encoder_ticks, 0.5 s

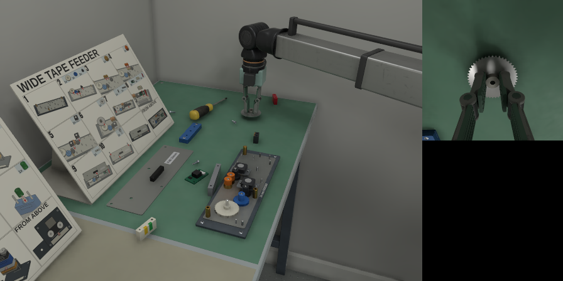R joints 28 91 223 229 0 -91 63, 855 -425 32, -1 0 -100, -100 1 1, 17. Torso joints 580. Base. Camera 578 673 561, 30 -81 -50, -94 -35 0
2365,3079,223,229,2047,1013,2761,17,580,0,0,2048

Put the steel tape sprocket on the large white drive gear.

2313,3108,199,206,2047,984,2813,11,580,0,0,2048
